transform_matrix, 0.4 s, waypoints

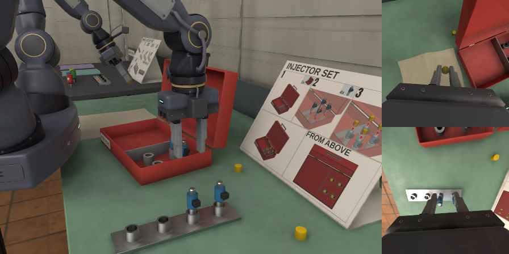R 454 -270 136, 0 0 -100, 94 33 0, 42. L 322 308 185, 50 -5 -87, -10 -100 0, 18. Base. Camera 364 -840 382, 15 93 -33, 99 -17 -1
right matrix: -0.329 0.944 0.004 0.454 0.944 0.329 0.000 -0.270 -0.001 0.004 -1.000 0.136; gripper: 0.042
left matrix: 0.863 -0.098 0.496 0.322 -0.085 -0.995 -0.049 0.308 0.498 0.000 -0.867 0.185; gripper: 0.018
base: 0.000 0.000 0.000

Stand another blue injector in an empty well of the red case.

right matrix: -0.315 0.949 0.003 0.448 0.949 0.315 -0.002 -0.333 -0.003 0.002 -1.000 0.121
left matrix: 0.863 -0.098 0.495 0.322 -0.085 -0.995 -0.048 0.308 0.498 -0.001 -0.867 0.185; gripper: 0.010
